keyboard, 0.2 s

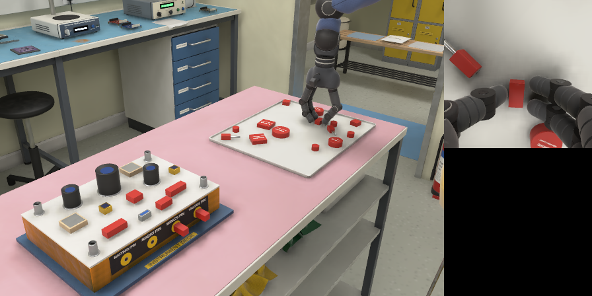R 325 590 1356, 1 100 -1, -77 1 64, 24, tips 0 -24 176, 15 23 178, -15 23 178. Base. Camera 616, 0 46 89, 100 0 0

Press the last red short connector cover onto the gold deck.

> f1 x8
